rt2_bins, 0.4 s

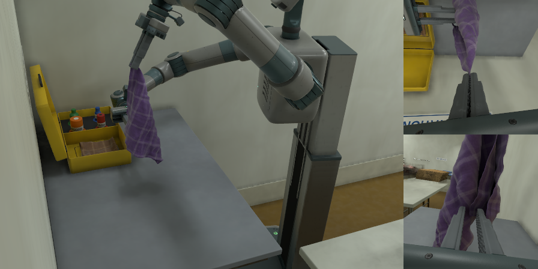R 603 31 226, -28 96 -3, 96 28 0, 22. L 606 80 504, 44 23 -87, -46 89 0, 2. Base. Camera 572 1495 1045, -12 -86 -49, -99 12 4

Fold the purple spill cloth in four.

0 128 128 128 128 128 128 211 128 128 128 128 128 128 249 128 128 128
